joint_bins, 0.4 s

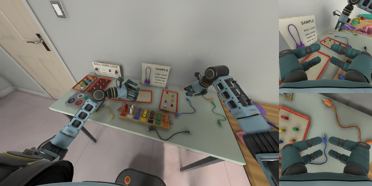R joints 60 29 -42 71 51 -90 97, 637 -225 61, 29 10 -95, 31 -95 0, 13, tips 19 -15 109, 19 15 109, -19 15 109, -19 -15 109. L joints 7 33 -8 117 82 -46 50, 524 111 141, 58 -80 -18, -81 -59 0, 21, tips 19 18 109, 19 -18 109, -19 -19 109, -19 19 109. Torso joints 590. Base. Camera 131 18 513, 69 16 -71, 22 -97 0

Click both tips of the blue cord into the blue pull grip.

124 128 128 127 126 132 127 28 128 128 128 128 128 128 128 128 128 128 128 128 128 128 128 128 128 128 128 47 128 128 128 128 128 128 128 128 128 128 128 128 128 128 128 128
